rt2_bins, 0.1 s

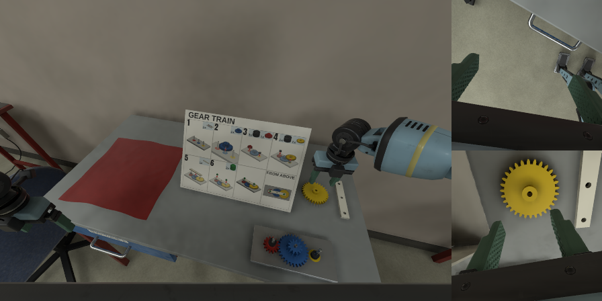R 498 -330 898, 0 1 -100, -14 -99 -1, 56. L 334 494 910, -1 0 -100, 0 -100 0, 110. Base. Head 0 45. Camera 117 0 1429, 71 0 -71, 0 -100 0

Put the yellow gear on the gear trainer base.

0 131 127 128 128 128 123 125 128 128 128 128 128 128 0 128 128 128 128 128
